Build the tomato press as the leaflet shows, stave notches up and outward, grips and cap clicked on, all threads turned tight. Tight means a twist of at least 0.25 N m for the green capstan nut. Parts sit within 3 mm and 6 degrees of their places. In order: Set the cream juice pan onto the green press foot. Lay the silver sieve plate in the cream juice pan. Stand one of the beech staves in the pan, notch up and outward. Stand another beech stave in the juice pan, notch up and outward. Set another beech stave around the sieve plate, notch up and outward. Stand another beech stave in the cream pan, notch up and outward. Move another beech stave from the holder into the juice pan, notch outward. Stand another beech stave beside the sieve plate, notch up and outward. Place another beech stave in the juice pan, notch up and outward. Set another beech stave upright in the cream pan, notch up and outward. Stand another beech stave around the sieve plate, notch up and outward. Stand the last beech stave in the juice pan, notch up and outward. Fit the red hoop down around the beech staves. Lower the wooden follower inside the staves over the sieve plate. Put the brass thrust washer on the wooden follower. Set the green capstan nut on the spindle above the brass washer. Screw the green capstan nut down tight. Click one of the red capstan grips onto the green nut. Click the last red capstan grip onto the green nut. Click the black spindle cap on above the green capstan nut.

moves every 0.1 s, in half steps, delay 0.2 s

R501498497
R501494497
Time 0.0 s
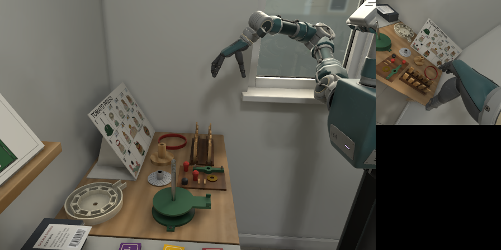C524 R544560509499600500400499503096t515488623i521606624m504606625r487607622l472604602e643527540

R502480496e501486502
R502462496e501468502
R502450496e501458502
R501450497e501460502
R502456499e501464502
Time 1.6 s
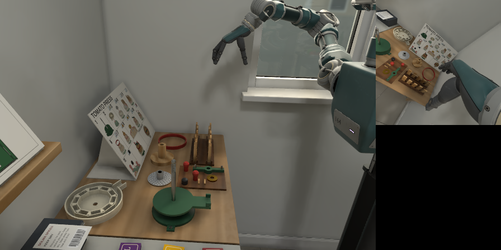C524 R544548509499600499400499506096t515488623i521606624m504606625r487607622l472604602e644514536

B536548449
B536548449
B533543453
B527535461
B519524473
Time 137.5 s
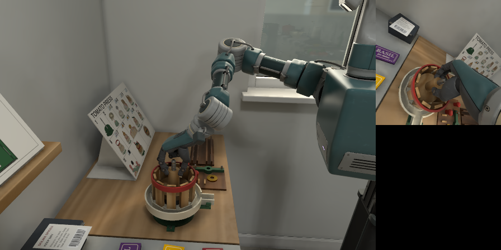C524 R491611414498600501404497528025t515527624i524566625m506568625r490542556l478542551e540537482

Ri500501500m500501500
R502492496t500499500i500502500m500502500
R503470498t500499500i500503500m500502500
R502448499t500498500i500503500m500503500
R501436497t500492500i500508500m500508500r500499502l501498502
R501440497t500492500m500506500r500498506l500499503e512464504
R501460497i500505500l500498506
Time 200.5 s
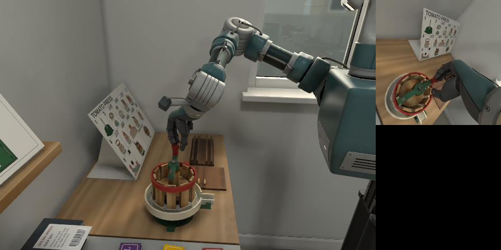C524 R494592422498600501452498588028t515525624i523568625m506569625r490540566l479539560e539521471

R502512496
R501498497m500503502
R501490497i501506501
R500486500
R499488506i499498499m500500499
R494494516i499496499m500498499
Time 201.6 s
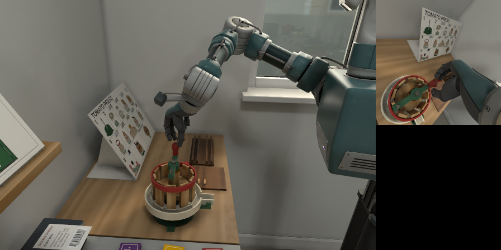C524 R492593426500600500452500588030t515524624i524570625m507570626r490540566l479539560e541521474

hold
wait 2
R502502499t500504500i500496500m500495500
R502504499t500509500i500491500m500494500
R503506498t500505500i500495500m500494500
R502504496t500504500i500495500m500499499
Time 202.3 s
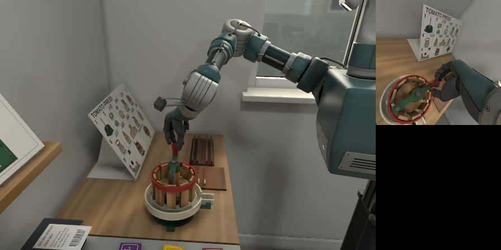C524 R492595426500600500452500588025t515527624i524567625m507567626r490540566l479539560e540523474

Rt500503499i500498499m500497498
Rt501510497i499494498m499493497r500500498l500501498
R502496496t502517494i498491497m499489496r500500497l501500497
R502492496t502518494i498490497m499489496l501500497
R502490496t502515495r500500497l501501497
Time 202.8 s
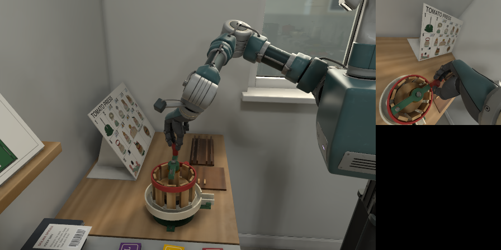C524 R492596426500600500452500588017t515532624i524563625m506565625r490540564l479539558e540523474

R502490496501500502500t502517494m500489496r500500497l501500497
R503490498t501517494r500500497l500500498
Rt500514495r500500497l500500498
Rt500510497r499500497l500501498
hold
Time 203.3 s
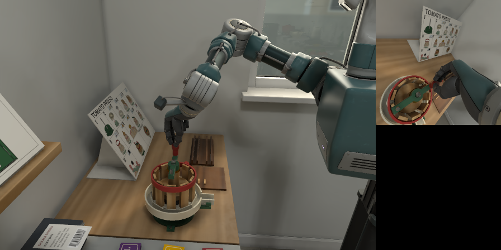C524 R492594426499600500452499588008t517538622i523558624m506564625r491540560l479539554e540522474

Rt500511496r500501499
Rt500505498i500498499m500493497r500501501l500500501
Rt499495501i500505501m500500499r500500502l500500503
Rt498488502i500509501m500504500r500500505l500499503
Rt498487502i500510501m500505500l500499506
Rt499490501r500500503
Rt500496500r500500502l501499502
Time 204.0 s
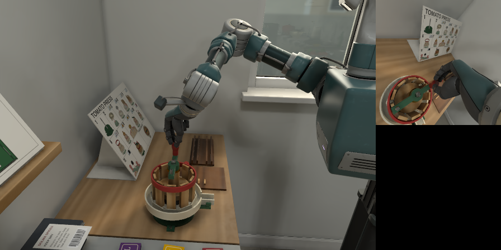C524 R492594426499600500452500588019t516531624i523565625m506566625r490540562l479540555e540522474

Rt500499500i501500500r500500502l500500501
Ri500499500r500500502
Rm500499500
hold
R502506499
R503512501
R503514501
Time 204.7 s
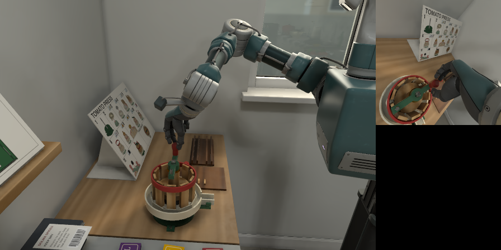C524 R492594426499600500452500588028t515525624i523568625m506568625r490540566l478539560e540522474

R502508499
hold
hold
hold
Rt500505500i500496500m500495500
Rt500510500
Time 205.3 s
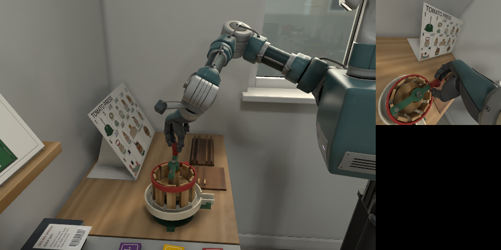C524 R492597427499600500452500588028t515525624i523568625m506568625r490540566l478539560e540524475

Rt500504500i500496500m500495500
Rt500501500i500496500m500500499
Rt500499500i500495500
Rt501508498i500498499m500496498l501500499
Rt501514496i499496498m499492498r500500497l501500497
Rm499493498
Rt501514496i499494498m500493498r500500497l501500497
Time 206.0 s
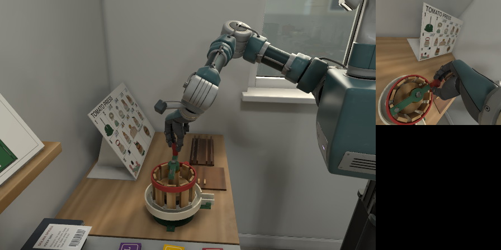C524 R492596427499600500452500588018t515530624i524563625m507564625r490540566l479539559e540524475

Rr500500497l501500497
hold
Rt501514496r500500497l500500498
R501498497m499493497r499500497l500500498
R501494497t501515495m499492497
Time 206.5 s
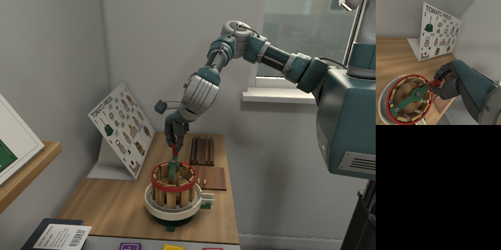C524 R492597427499600500452500588017t515531624i524563625m507564625r491540561l480539555e540524475

R501492497r500501498l500501498
R501490497t502516495i499493498
Rt502518494i499492498m500491497l500501499
Rt502519493m500490496r499501499l500501499
R501492497t502520493i498491497
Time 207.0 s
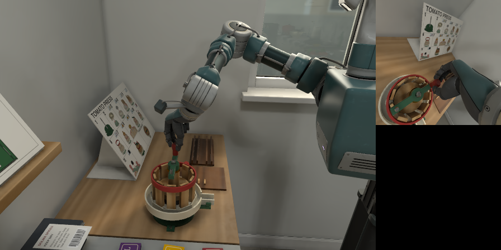C524 R492596427500600500452500588016t515532624i524563625m506563625r491540557l479540552e540523475

Rr500501499l500501499
hold
Rt501510497i499496499m500495498r500501500
Rt501500500i501500500m500499500r499500500l500499500
R502490499t500499500i500501500m500501500
Rt500499500i500502500m500502500r500499500
R503482501t500499500i500503500m500502500
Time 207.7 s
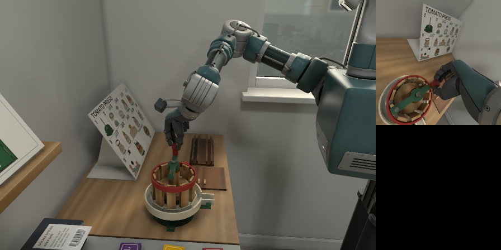C524 R492595427499600500452499588019t515530624i524563625m506564626r490542556l478541551e540523475

R506456508500502500500t500498500i500503500m500503500e517472508
R510450532500506500500t500492500i500508500m500508500r500499502l500500503
R518474565500510500500t500490500i500509500m500509500r500499506l501499503
R520520583500512500500r500500505l501499506
R520560580500512500500r500500503l501500504
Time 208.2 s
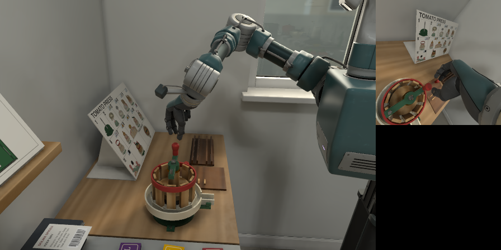C524 R494587434499600500455500589034t515523624i524572625m506572626r490540559l478540553e546518480

R518588565502512499500r500500502l500500502
R515596558502512499500r500500502l500500502e507546532
R515596555500512500500r500500502e507546529
R516594556500512500500r500500502e510548529
R518596558500514500500r500500502l500500501e509554528
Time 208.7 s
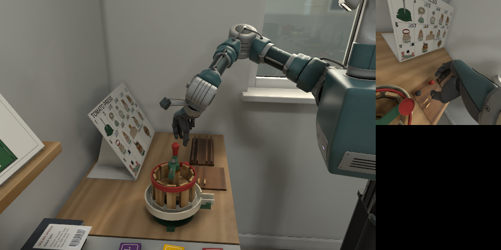C524 R497608452500600500465500594041t515519624i524575625m506575626r490540564l478539558e550529492

R515596558500512500500r500500502e510554525
R513586552501510502500l501500501
R512570540501510502500e514556524
R510544525e515552522
R505520511
